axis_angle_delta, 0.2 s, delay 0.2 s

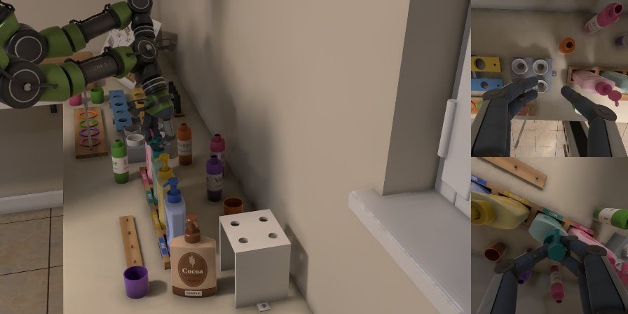R 596 52 177, -3 4 -100, -49 87 4, 0, tips 0 -4 138, 12 13 145, -12 2 141. L 621 318 241, 10 0 -100, -6 -100 -1, 35, tips 0 27 145, 12 -26 146, -12 -26 147. Base. Camera 432 -1274 812, 24 86 -45, 96 -27 0

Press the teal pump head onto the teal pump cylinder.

right position: -0.2 0.0 -0.3; rotation: -0.06 -0.96 0.27 0.2; thumb: 0.0 1.9 -1.0; index: 0.0 -2.7 -1.3; middle: 0.0 -1.2 -0.5
left position: -0.1 0.0 0.1; gripper: 3.5; thumb: 0.0 0.0 -0.1; index: 0.0 -0.1 0.0; middle: 0.0 0.0 0.0
base: 0.0 0.0 0.0
